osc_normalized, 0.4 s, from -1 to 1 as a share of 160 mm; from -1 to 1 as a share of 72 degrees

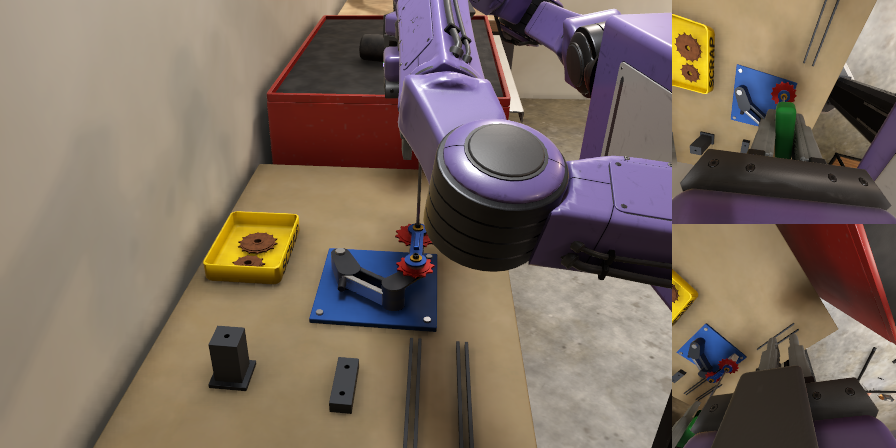R 333 -350 185, 0 0 -100, -61 -79 0, 17. L 354 -124 186, 0 0 -100, -100 7 0, 25. Base. Camera 479 593 506, -2 -86 -51, -100 4 -3

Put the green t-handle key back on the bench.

[0.000, 0.000, 0.000, 0.000, 0.000, 0.000, 0.65, -0.003, 0.001, 0.000, 0.001, 0.001, 0.135, 1.00, 0.000, 0.000, 0.000]
